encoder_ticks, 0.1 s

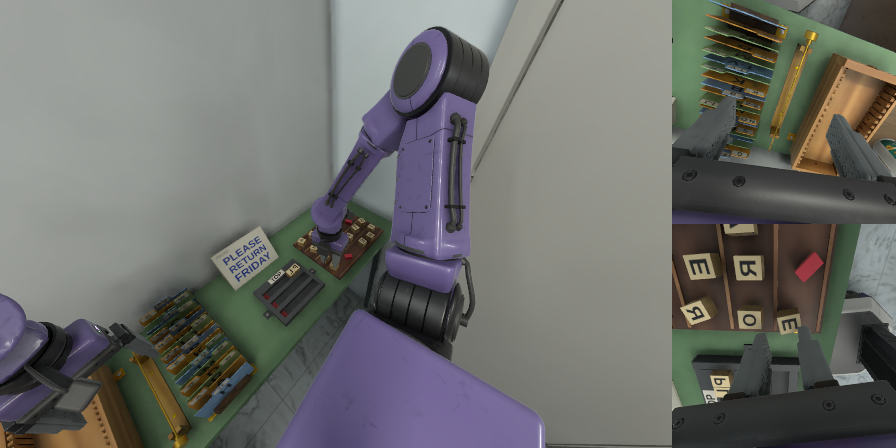R joints 165 32 -27 133 -43 -30 -77, 323 -403 51, 0 0 -100, -100 -9 0, 30. L joints 152 12 41 110 -13 -69 71, 419 59 212, 0 0 -100, 0 100 0, 94. Torso joints 705. Base. Head -58 46. Camera 92 -69 632, 37 -59 -72, -85 -53 0
3920,2415,1741,3561,1557,1711,1177,30,3775,2182,2518,3303,1904,1265,2860,94,705,0,0,2048,1389,2571

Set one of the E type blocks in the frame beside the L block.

3926,2418,1722,3567,1543,1715,1161,30,3776,2183,2518,3304,1904,1265,2860,94,705,0,0,2048,1389,2571
